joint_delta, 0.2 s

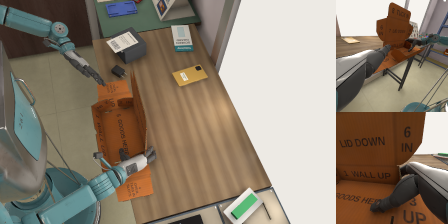R joints -5 10 -18 100 31 -26 26, 435 -64 813, 23 71 -67, 97 -17 15, 92, tips 29 -8 123, 21 100 126, 4 97 125. L joints -20 57 -9 98 126 -52 -42, 273 262 847, -32 -72 -61, -89 45 -6, 29, tips 55 -104 74, 27 -143 97, 4 -153 102. Torso joints 355. Base. Camera 330 -554 1883, 21 49 -84, 95 -29 6

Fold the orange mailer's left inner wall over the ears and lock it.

R498500494486494520488485t486505501i500498499m500500500 L423450565495542531451500t500501501i500500500m500500500 B500500500
